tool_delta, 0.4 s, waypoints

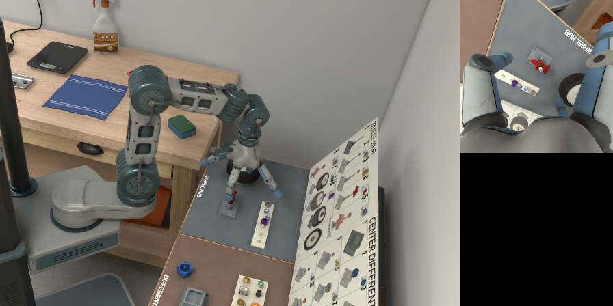R 157 1021 1120, -1 100 0, 44 0 90, 122, tips 0 -70 158, 124 0 138, 0 71 158, -124 0 138. Base. Camera 1143, 8 63 77, 99 -12 0

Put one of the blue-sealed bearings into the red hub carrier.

R476510505500499534466t500518500m500481500r501500500 B500500500
